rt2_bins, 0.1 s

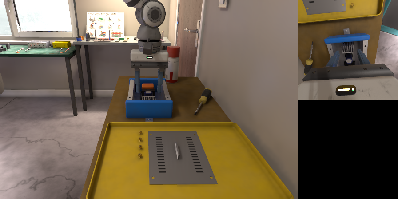R 552 379 85, 0 0 -100, -94 -35 0, 57. Camera 754 -218 332, -29 86 -41, 95 32 2

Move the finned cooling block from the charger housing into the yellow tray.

0 128 128 126 128 128 128 122
